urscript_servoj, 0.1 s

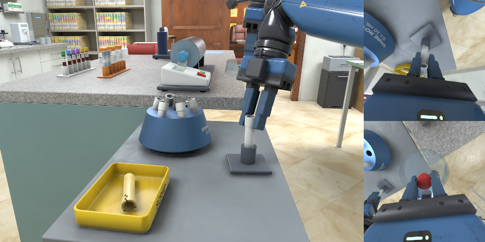R joints -5 7 114 0 -114 -167, 477 -180 191, 12 0 -99, -13 -99 -2, 35. L joints -32 1 100 -21 -103 93, 422 93 94, 15 31 -94, -91 42 0, 21. Torso joints 816. Base. Camera 345 634 271, 37 -88 -31, -92 -38 0
servoj([-0.0943, 0.1176, 1.9837, -0.0073, -1.9826, -2.9217]) # right
rq_move(161) # right
servoj([-0.5575, 0.0218, 1.7433, -0.3600, -1.7931, 1.6204]) # left
rq_move(199) # left
set_torso([0.816])
set_base([0.000, 0.000, 0.0000])

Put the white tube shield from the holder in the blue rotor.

servoj([-0.0944, 0.1174, 1.9852, -0.0074, -1.9835, -2.9217]) # right
rq_move(255) # right
servoj([-0.5575, 0.0298, 1.8085, -0.3670, -1.8615, 1.5935]) # left
rq_move(255) # left
set_base([0.000, 0.000, -0.0002])
